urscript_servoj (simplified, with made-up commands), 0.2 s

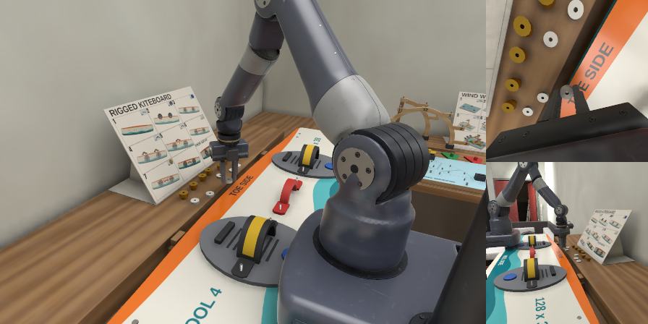R joints 32 51 87 0 41 14, 458 -248 46, 1 -1 -100, -72 -69 0, 25. Torso joints 594. Base. Camera 83 482 477, 37 -83 -42, -91 -42 3
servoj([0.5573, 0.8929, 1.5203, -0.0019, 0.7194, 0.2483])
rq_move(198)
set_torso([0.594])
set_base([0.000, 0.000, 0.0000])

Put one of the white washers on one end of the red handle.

servoj([0.6026, 0.7894, 1.7084, 0.0017, 0.6449, 0.1831])
rq_move(252)
